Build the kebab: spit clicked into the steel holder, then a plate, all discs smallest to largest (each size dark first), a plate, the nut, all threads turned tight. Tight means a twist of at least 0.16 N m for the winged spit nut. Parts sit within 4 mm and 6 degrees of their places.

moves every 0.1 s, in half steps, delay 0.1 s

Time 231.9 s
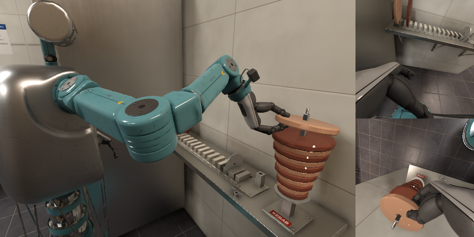C518 R574541374599517502483598494011t515533624i521559626m505560625e487527327 L408612459532565431441456432096t515512623i521394624m504394625e311590451

R500500500500500500500t504525490i498482492m500494497
Rt501509498i499494498m500498499
R498498499t500499500i501500500m500501500
Rt500499500i501501500m500501500
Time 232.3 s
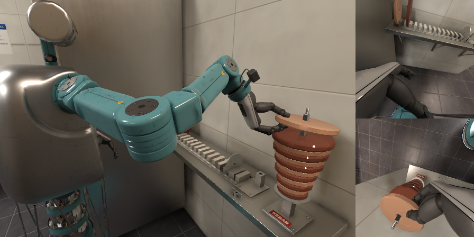C518 R574542374599517502483598494013t515532625i520560626m505561625e487527327 L408612459532565431441456432096t515512623i521394624m504394625e311589451

Rt500498500i501501500m500502500
Rt500498500i500502500m500502500
Rt500496500i500504500m500504500
Rt500497500i500504499m500504500
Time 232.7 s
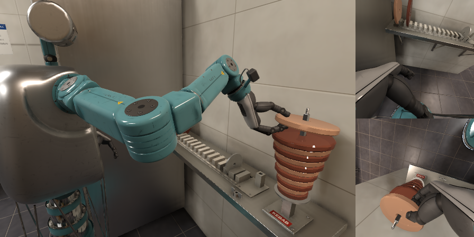C518 R574541374599517502483598494018t515530625i522563626m505563625e487527327 L408612459532565431441456432096t515512623i521394624m504394625e311589451

Rt501499500m499503500
Ri499501499m499501500
hold
Ri499499499
